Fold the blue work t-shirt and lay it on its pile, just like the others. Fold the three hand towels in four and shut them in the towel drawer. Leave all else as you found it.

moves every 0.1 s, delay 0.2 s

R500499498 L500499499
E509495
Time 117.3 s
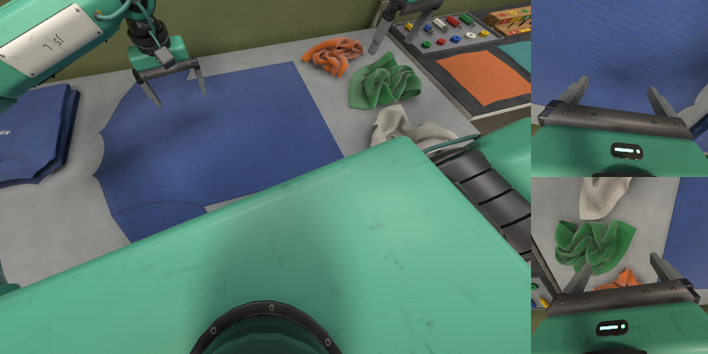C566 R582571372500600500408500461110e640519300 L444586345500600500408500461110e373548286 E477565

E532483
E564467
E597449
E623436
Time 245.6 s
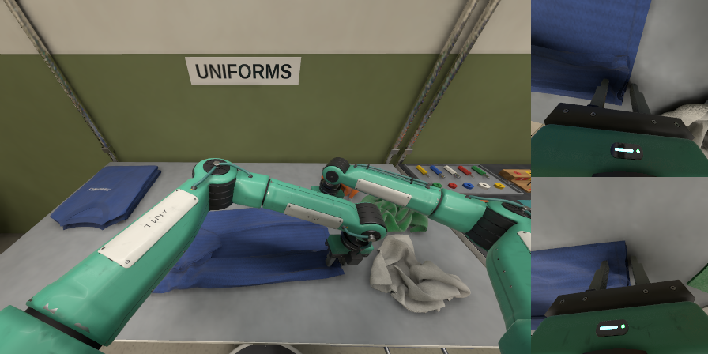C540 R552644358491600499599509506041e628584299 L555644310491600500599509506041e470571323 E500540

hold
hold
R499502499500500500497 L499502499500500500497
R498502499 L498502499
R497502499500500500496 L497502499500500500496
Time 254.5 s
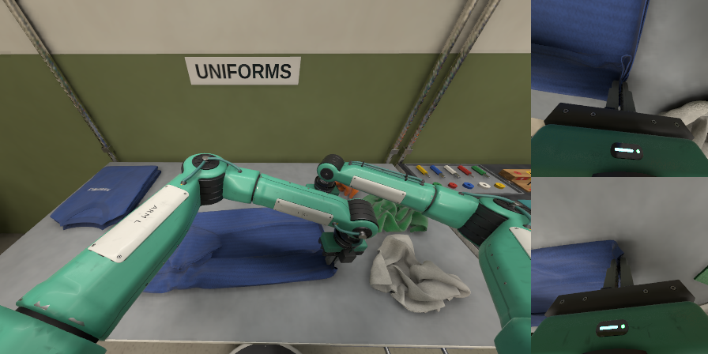C540 R545638358493600499600507507005e623581304 L549637310494600500600506506005e460566326 E500540

R481472498500500496500 L481472497500500497500
R479472498 L479473497
R478473497e483488513 L478474498
R477474497e484487512 L477475498500500500500
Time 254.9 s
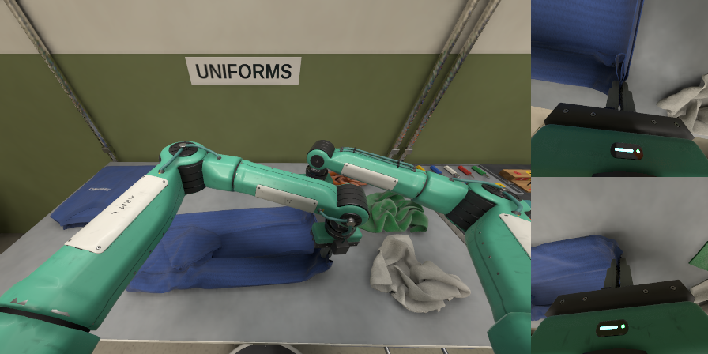C540 R538625357500600500600500507005e617576310 L541625309500600500600501506005e450560328 E500540

R475475497 L477475497
R475476498 L475476497
R475476498 L475476497
R474477497 L475477497
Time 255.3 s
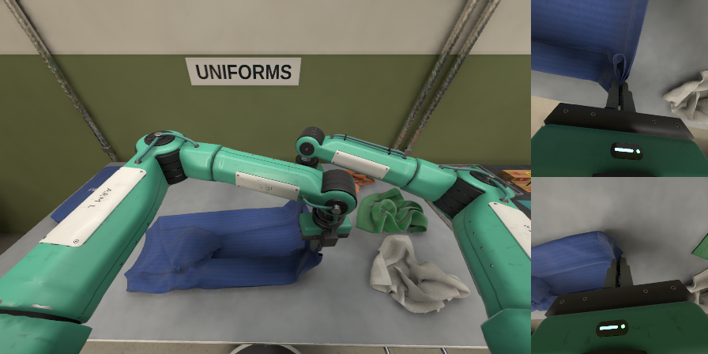C540 R528615356500600500600500507005e609571316 L532615308500600500600500506005e440554329 E500540

R473478497 L474478497
R473479497 L473479497
R472480497 L472480497
R471480497 L471481497
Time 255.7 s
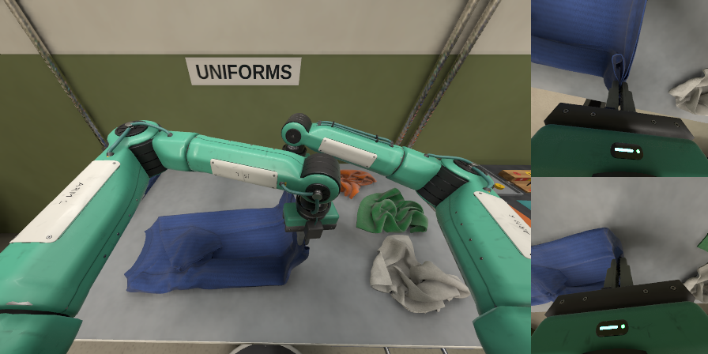C540 R517605356500600500600500506005e600567321 L521605307500600500600500506005e429549328 E500540

R473481497 L473483497
R483488497e488476504 L483489498e486497496
Re498479501 Le493500499
R501499499500500501500
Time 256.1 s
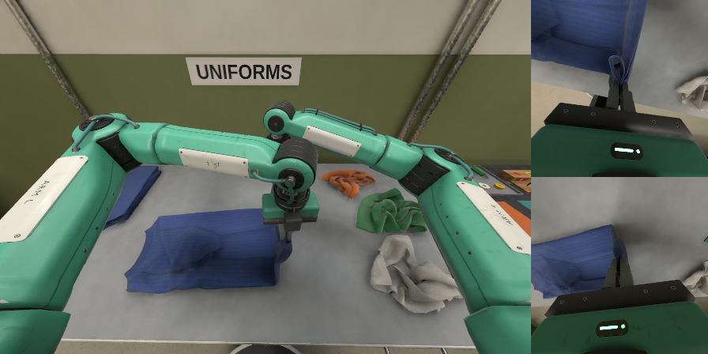C540 R506598355500600500600500507005e592560324 L510598307500600500600500506005e419546326 E500540

hold
hold
hold
hold
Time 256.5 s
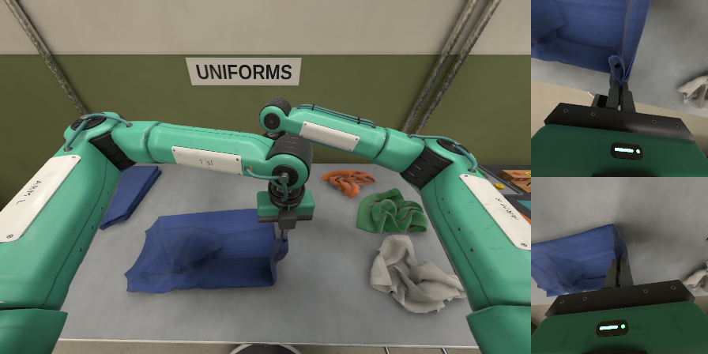C540 R506598355499600499600501507005e592559324 L509598307499600500600501506005e419546326 E500540

hold
B499506500
B499519500
B498534500
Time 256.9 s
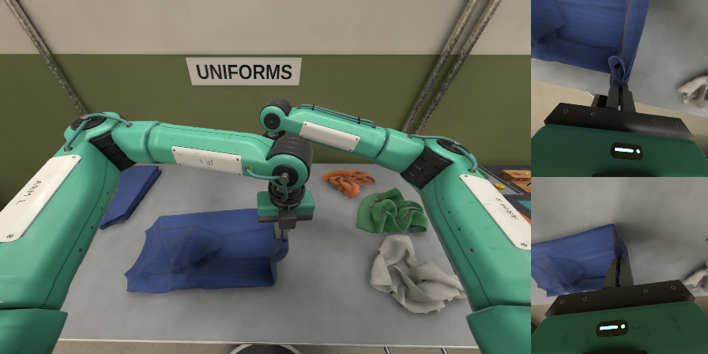C540 R506598355499600499600501507005e591559324 L509598307499600500600501506005e418546326 E500540

B497546500
B496554500
B495559500
B495559500
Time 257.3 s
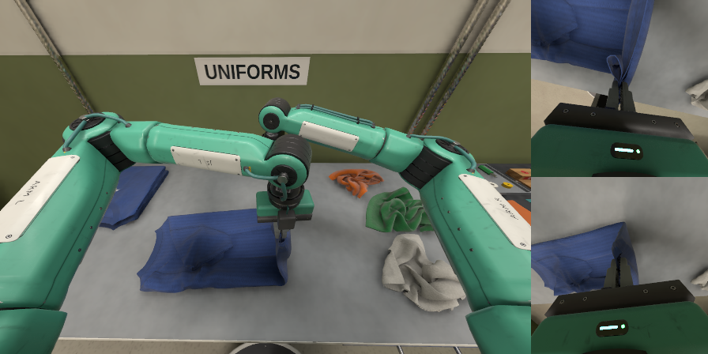C540 R505598355499600499600501507005e588558324 L508598307499600500600501506005e415546326 E500540

B496556500
B497549500
B497539500
B498525500
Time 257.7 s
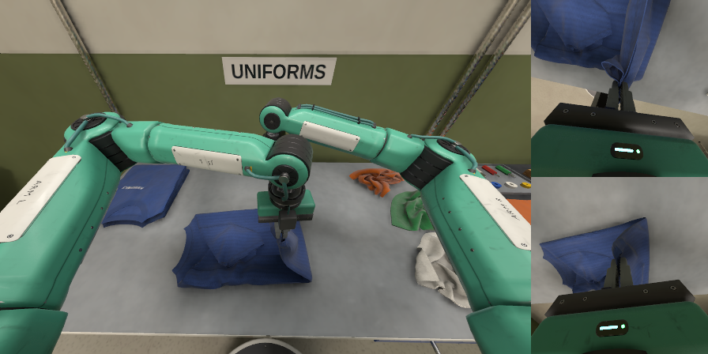C540 R506598355500600500600500507005e590559324 L509598307500600500600500506005e417546327 E500540

B499511500
hold
hold
hold
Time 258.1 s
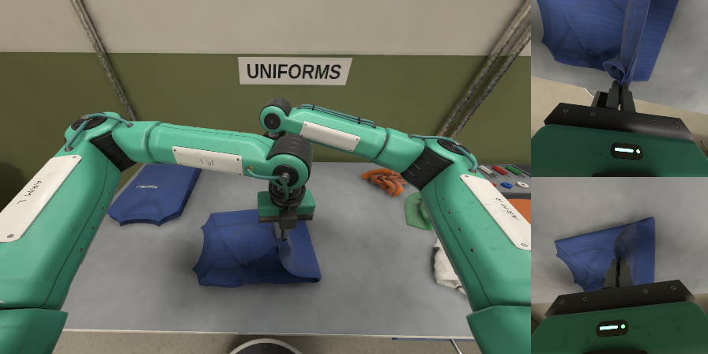C540 R506598355500600500600500507005e594559324 L510598307500600500600500506005e421546327 E500540

hold
hold
hold
hold
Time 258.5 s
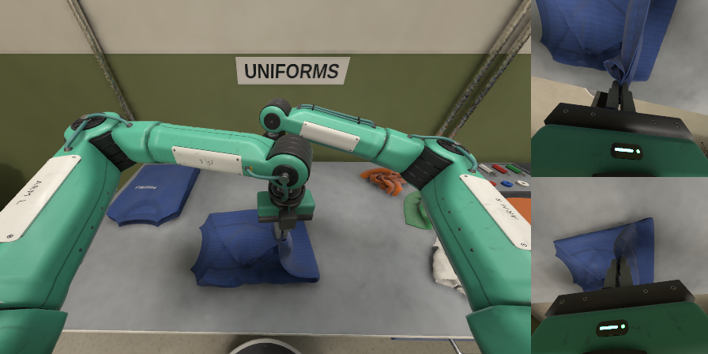C540 R506598355499600499600501507005e592559324 L509598307500600500600500506005e419546326 E500540

hold
hold
hold
hold
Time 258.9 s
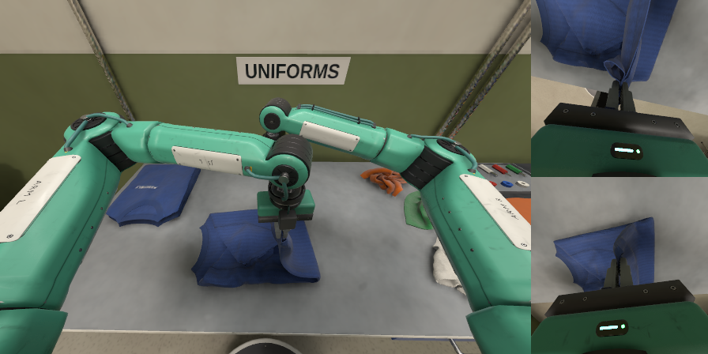C540 R506598355499600499600501507005e592559324 L509598307500600500600500506005e419546326 E500540

hold
R490505498500500498500 L490505499500500498500
R479512498501500497500 L479512499500500497500
R473515498501500496500 L473515499500500496500
R475515498501500496500 L475515498500500496500
R477515498501500497500 L477515498500500497500
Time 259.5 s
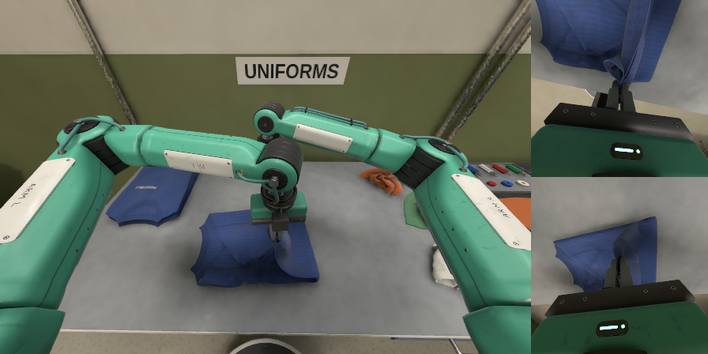C540 R500601355502600500600498507005e584560326 L503601307502600500600498506005e410550325 E500540

R478516497501500497500 L478516498501500497500
R478517497500500497500 L478517498501500497500
R478517497500500497500 L478517498500500497500
R479517498501500496500 L479517498500500497500
